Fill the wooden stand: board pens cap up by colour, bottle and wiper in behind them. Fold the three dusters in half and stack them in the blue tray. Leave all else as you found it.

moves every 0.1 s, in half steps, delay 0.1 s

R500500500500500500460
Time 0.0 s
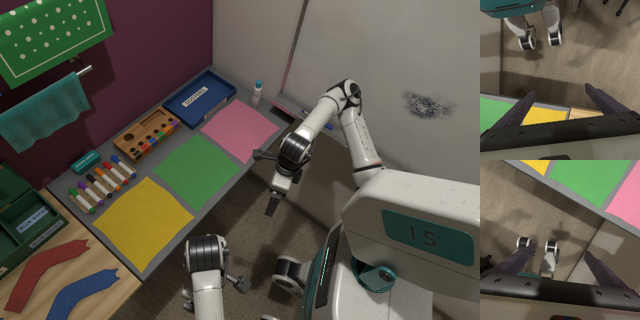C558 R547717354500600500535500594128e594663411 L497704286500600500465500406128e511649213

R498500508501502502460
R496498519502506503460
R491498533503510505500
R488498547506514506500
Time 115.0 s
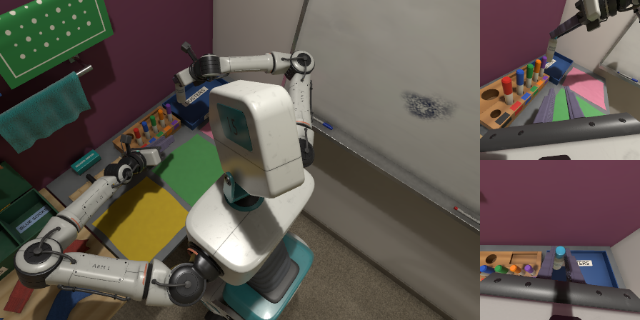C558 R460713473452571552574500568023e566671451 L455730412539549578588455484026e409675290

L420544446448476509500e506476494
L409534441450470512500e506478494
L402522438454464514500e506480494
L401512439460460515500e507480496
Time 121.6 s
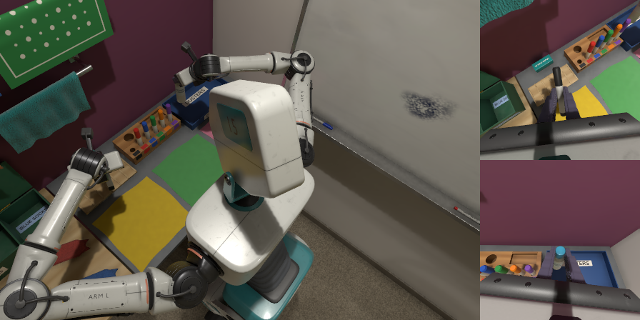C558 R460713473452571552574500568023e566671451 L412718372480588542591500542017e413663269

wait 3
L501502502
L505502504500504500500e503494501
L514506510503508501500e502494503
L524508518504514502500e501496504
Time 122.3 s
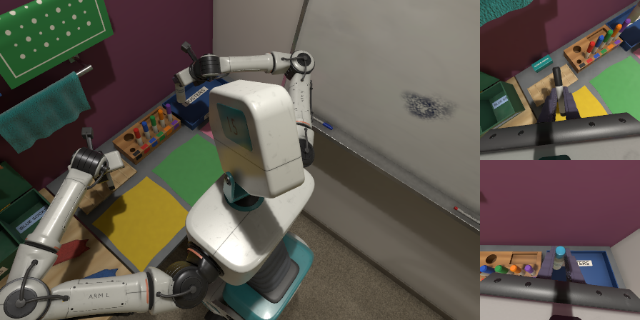C558 R460713473452571552574500568023e566671451 L413718372481588543591500541017e413663270

L534512525507518503500e498498508
L544512533509524503500e498498508
L552514537511528502500e501496512
L560514542514532503500e502494513
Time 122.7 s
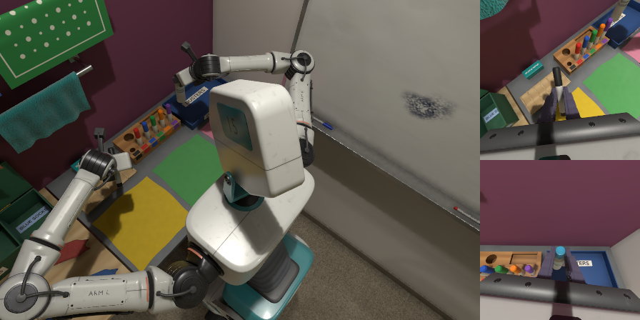C558 R460713473452571552574500568023e566671451 L420721378485586549596500528017e413662272

L569510545517534503500e501490516
L572504546520534501500e504486517
L575498546521536498500e506484520
L572492546521534498500e509478520
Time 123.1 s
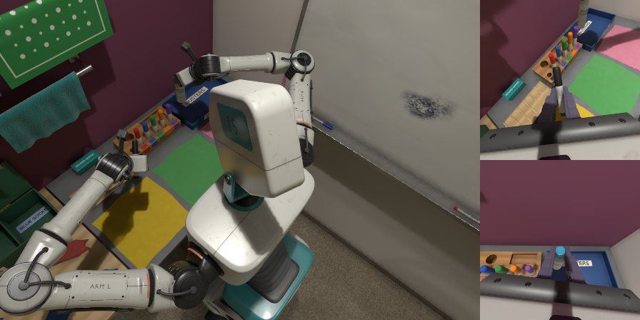C558 R460712473452571552574500568023e566671451 L435723388497579561600501504017e414659276

L568486543522530497500e515468522
L560482539524526496500e522460521
L548480535523522494500e529452521
L537478530520516494500e536446524
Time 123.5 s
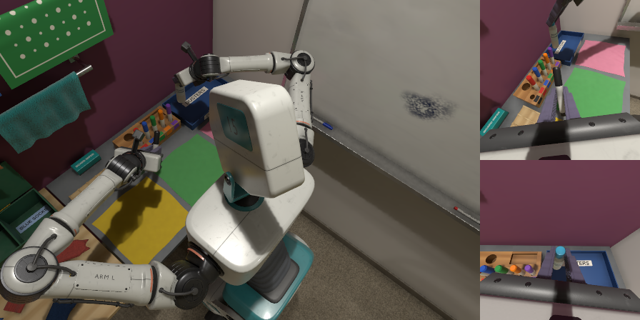C558 R460713473452571552574500568023e566671451 L450721397514568572598500480017e417652281

L526476528521512495500e536450524
L515476526521508495500e525466519
L507478524518502495500e509488513
L501478523518500495500e497506507
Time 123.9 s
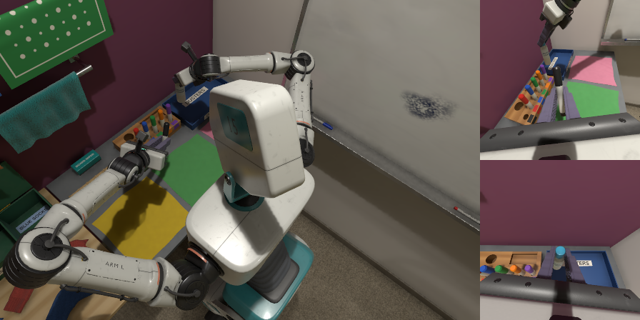C558 R460713473452571552574500568023e566671451 L456716403525555580596500471017e424642286

L496480519518498495500e487516502
L490482517518494495500e479526497
L481484518520490494500e473536496
L469486519523484494500e467550494
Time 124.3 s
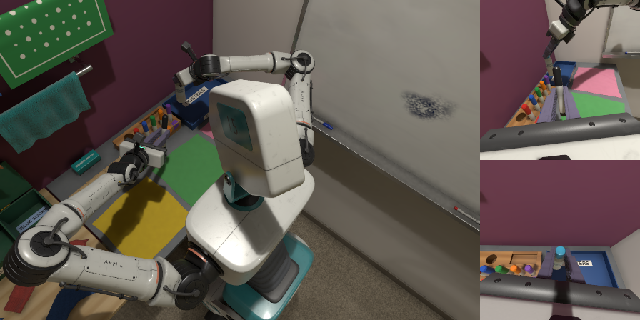C558 R460712473452571552574500568023e566671451 L456712408525544586596500472017e422645286

L452492515527476494500e461566488
L438500508527470496500e460580491
L435506500523468499500e463580489
L438512494522468500500e470572491
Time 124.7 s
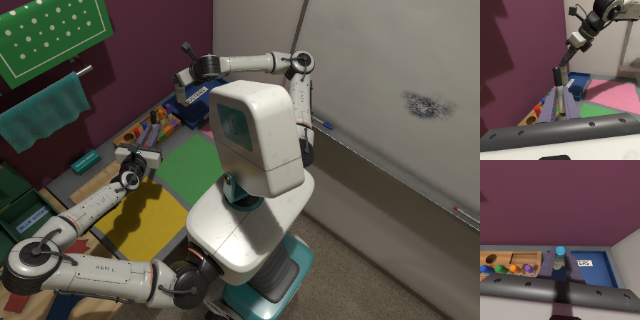C558 R460713473452571552574500568023e566671451 L445710412510525596599500490017e414659284

L444516489518470502500e477572499
L448518487516472502500e482564498
L453520484513476501500e488556501
L457520483511478502500e491550501
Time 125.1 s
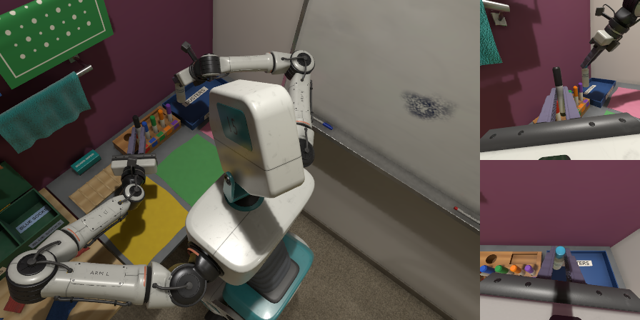C558 R460713473452571552574500568023e566671451 L432713409487511599599500513017e408674283

L462518483511478502500e492544503
L469518482508480502500e494538502
L474514484507484503500
L479512487506488501500
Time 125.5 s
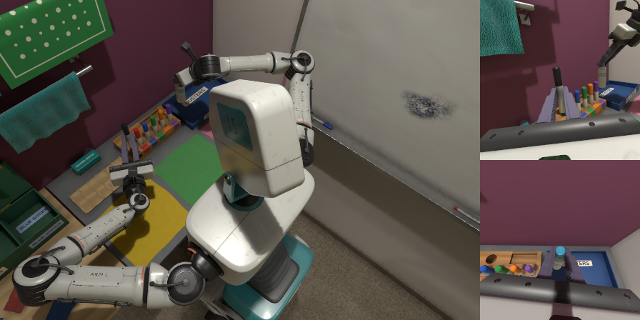C558 R460713473452571552574500568023e566671451 L424717406471503596596500529017e407684283

L486508490504492502500
L492504496501496502500
L497502499500498500500
hold
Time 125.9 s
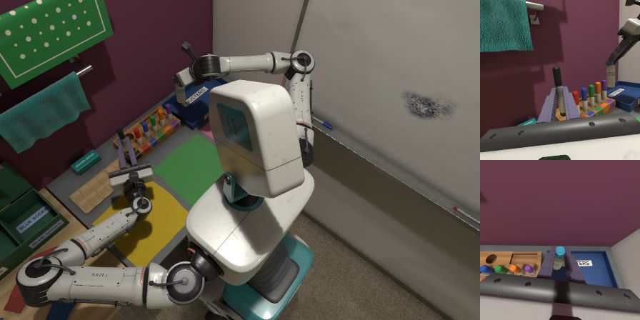C558 R460713473452571552574500568023e566671451 L420719403465500594594500535017e406687283

hold
L501504516
L499510534
L499520544
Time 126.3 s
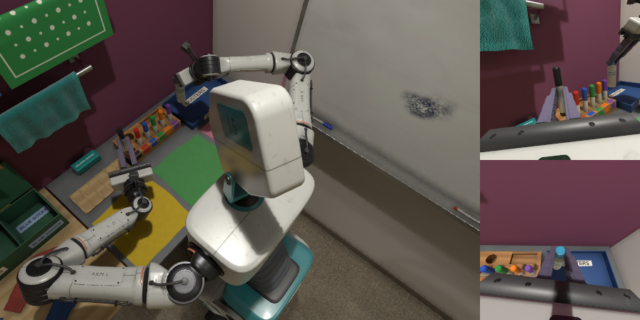C558 R460713473452571552574500568023e566671451 L420720405464500593593500536017e406688285

L498526543
L497530528
L501534512
L499530503
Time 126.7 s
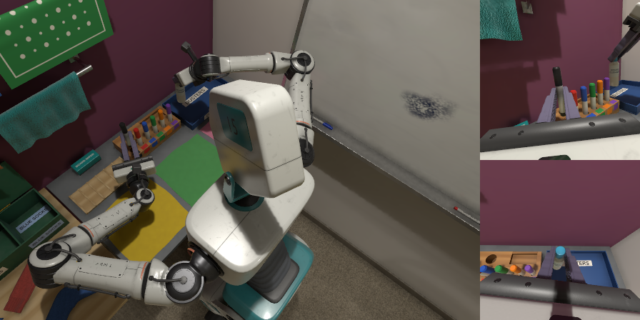C558 R460713473452571552574500568023e566671451 L420724413464500593593500536017e407692294

L500522500
L500512500
hold
hold
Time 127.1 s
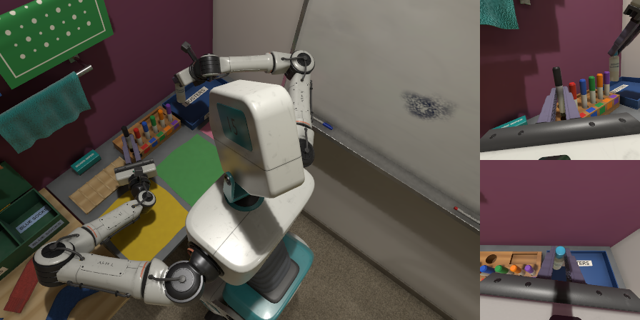C558 R460713473452571552574500568023e566671451 L420730414465500593593500535017e407695295

L500500500
L499504498
L499506498
L499510498
L500512500
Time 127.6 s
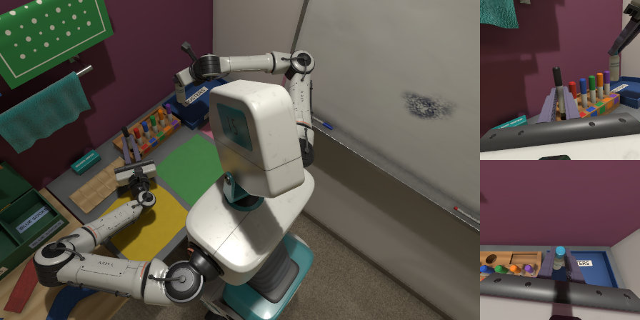C558 R460713473452571552574500568023e566671451 L420731414465500594594500535017e407695295

L500512500
L500510500e502504506
L500510500e502504506
L500510500e502504506
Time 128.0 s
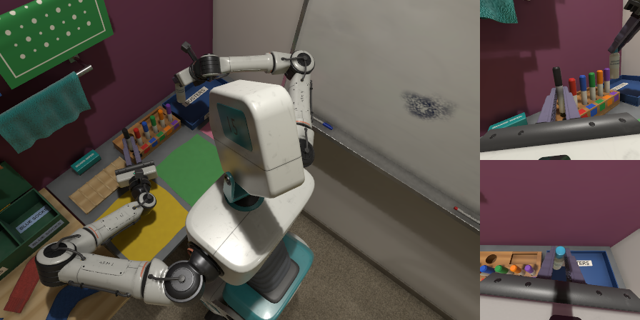C558 R460713473452571552574500568023e566671451 L420733414465500593593500535017e407697296

L500512500
L500510500
L500510500
L500512500
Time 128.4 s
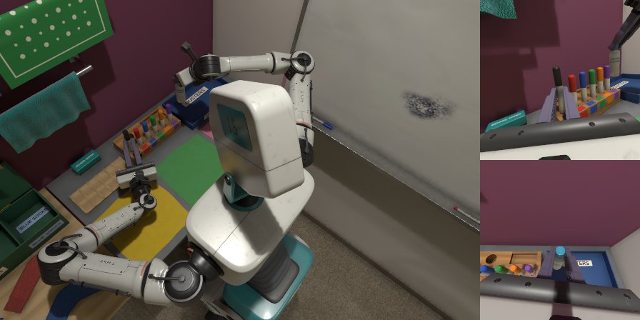C558 R460713473452571552574500568023e566671451 L420736414464500593593500536017e408698296

L500512500
L500510500
L500510500
L500512500
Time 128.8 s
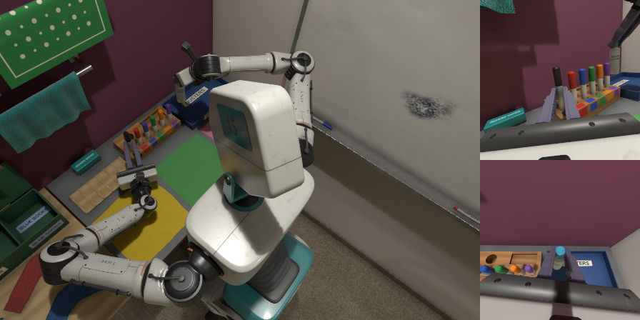C558 R460713473452571552574500568023e566671451 L420738414465500593593500535017e408700297

L500512500
L500512500
L499512498
L499510498
